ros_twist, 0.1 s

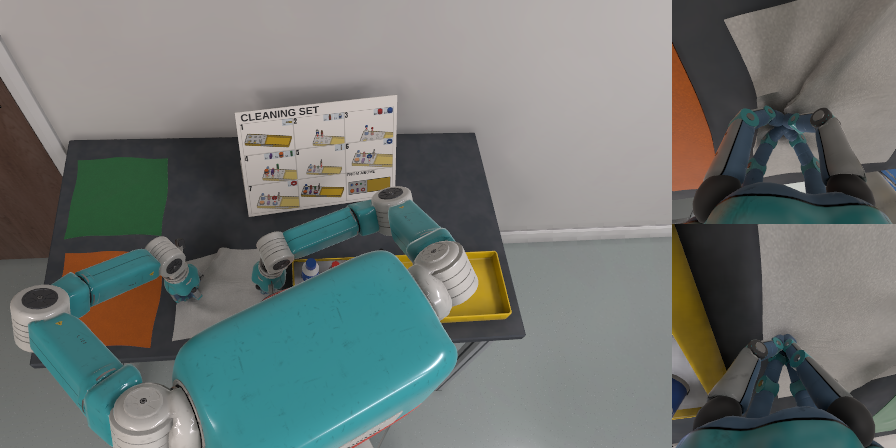R 324 -42 819, 5 13 -99, 92 38 10, 0, tips 0 -5 125, 4 0 127, 0 6 128, -4 0 127. L 402 125 812, -6 -12 -99, 37 -92 9, 0, tips 0 6 118, 8 0 119, 0 -6 118, -4 0 117. Base. Camera -194 159 2167, 39 -29 -87, -48 -87 8

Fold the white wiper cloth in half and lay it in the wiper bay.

right_twist: {linear: {x: 0.001, y: 0.009, z: 0.006}, angular: {x: 0.00, y: 0.00, z: 0.00}}
right_gripper: {position: 0.000}
right_thumb: {thumb_x: 0.000, thumb_y: -0.211, thumb_z: 0.110}
right_index: {index_x: 0.240, index_y: 0.000, index_z: 0.170}
right_middle: {middle_x: 0.000, middle_y: 0.240, middle_z: 0.170}
right_ring: {ring_x: -0.241, ring_y: 0.000, ring_z: 0.170}
left_twist: {linear: {x: 0.000, y: 0.000, z: 0.000}, angular: {x: 0.00, y: 0.00, z: 0.00}}
left_gripper: {position: 0.000}
left_thumb: {thumb_x: 0.000, thumb_y: 0.000, thumb_z: 0.000}
left_index: {index_x: 0.000, index_y: 0.000, index_z: 0.000}
left_middle: {middle_x: 0.000, middle_y: 0.000, middle_z: 0.000}
left_ring: {ring_x: 0.000, ring_y: 0.000, ring_z: 0.000}
cmd_vel: {linear: {x: 0.000, y: 0.000}, angular: {z: 0.00}}
